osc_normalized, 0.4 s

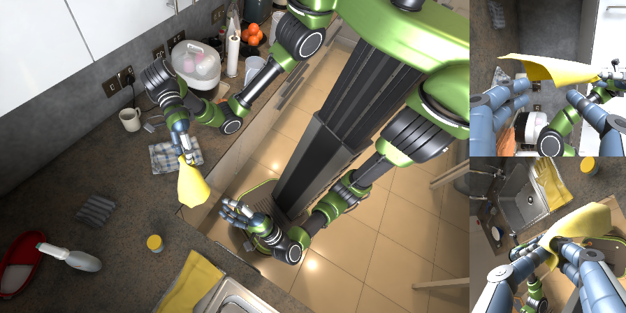R 562 -73 1333, 9 58 -81, 0 -81 -59, 0, tips 0 -4 145, 12 3 147, -12 4 147. L 510 62 1201, 49 -87 -4, -6 -7 100, 46, tips 0 32 145, 12 -31 147, -12 -31 147. Base. Camera 678 267 1903, -35 -42 -84, -84 53 9

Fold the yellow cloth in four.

[0.000, 0.000, 0.000, 0.000, 0.000, 0.000, 1.00, 0.000, 0.000, 0.000, 0.000, 0.000, 0.000, 0.000, 0.000, 0.000, 0.000, 0.000, 0.000, 0.000, 0.000, 0.000, 0.27, 0.000, 0.000, 0.000, 0.000, 0.000, 0.000, 0.000, 0.000, 0.000, 0.000, 0.000, 0.000]
